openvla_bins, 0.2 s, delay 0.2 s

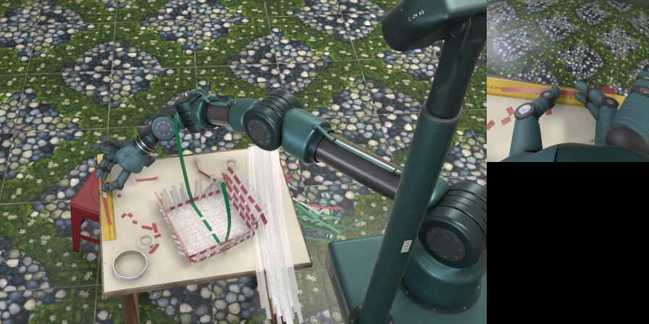R -375 49 1733, -72 60 35, -33 -74 59, 24, tips 0 -22 145, 35 103 129, 12 20 147, -12 20 147, -35 103 129. Camera 1339, 2 -69 -73

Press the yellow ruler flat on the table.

131 127 128 128 128 128 49 128 128 128 128 128 128 128 128 128 128 128 128 128 128 128
